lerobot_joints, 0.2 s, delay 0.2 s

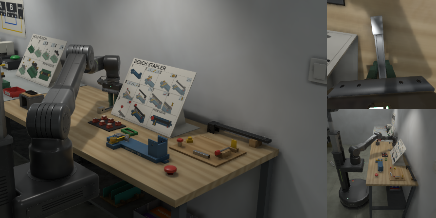R joints -41 78 19 0 83 29, 676 454 15, 0 0 -100, -21 98 0, 22. Torso joints 413. Base. Camera -596 -1212 668, 67 68 -30, 72 -70 2
{"j1.pos": -41.3, "j2.pos": 77.7, "j3.pos": 19.3, "j4.pos": -0.1, "j5.pos": 83.0, "j6.pos": 29.1, "grip.pos": 20, "t1.pos": 412.8, "forward.pos": 0.0, "left.pos": 0.0, "turn_left.pos": 0.0}

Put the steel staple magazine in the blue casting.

{"j1.pos": -41.7, "j2.pos": 75.7, "j3.pos": 22.4, "j4.pos": -0.2, "j5.pos": 81.9, "j6.pos": 29.5, "grip.pos": 13, "t1.pos": 412.9, "forward.pos": 0.0, "left.pos": 0.0, "turn_left.pos": 0.0}
